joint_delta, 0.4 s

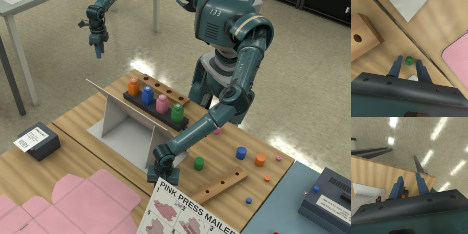R joints 93 53 -103 91 -88 79 77, 498 -299 1012, 0 2 -100, -64 -77 -1, 33. L joints 77 45 -110 49 -77 62 -122, 543 440 869, 0 1 -100, 82 -58 -1, 37. Torso joints 496. Base. Camera 934 1147 2050, -37 -61 -70, -88 48 4

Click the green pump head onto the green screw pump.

L497498500497500498499463 B500500500
